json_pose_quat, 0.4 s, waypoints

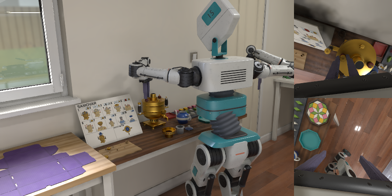R 220 -360 299, 0 0 -100, -85 -53 0, 128. L 533 294 240, 0 0 -100, 67 -74 0, 25. Base. Camera -1276 957 730, 91 -33 -25, -35 -93 -4
{"right": {"position": [0.220, -0.360, 0.299], "rotation": [0.002, -0.874, 0.485, 0.000], "gripper": 0.128}, "left": {"position": [0.533, 0.294, 0.240], "rotation": [0.002, 0.933, 0.360, 0.000], "gripper": 0.025}, "base": [0.000, 0.000, 0.000]}

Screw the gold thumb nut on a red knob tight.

{"right": {"position": [0.220, -0.360, 0.298]}, "left": {"position": [0.533, 0.294, 0.241], "gripper": 0.036}}
